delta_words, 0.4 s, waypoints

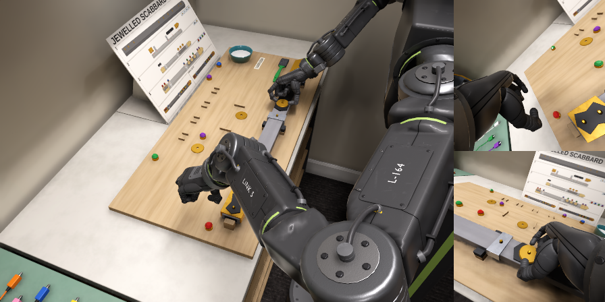R 148 691 872, -19 89 -42, -93 -2 37, 20, tips 14 16 91, 14 60 92, 5 37 56, -8 35 49, -18 34 45. L -74 616 466, 0 100 0, 93 0 -37, 22, tips 14 -15 90, 13 -64 91, 5 -36 62, -8 -34 55, -17 -33 50. Base. Camera 744, -2 71 70, 100 3 0

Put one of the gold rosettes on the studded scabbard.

R down 2 close 3t499501499i500497499m500500500r500501499l500500500 L right 0t500500500i500500501m500500500l500500499 B500500500
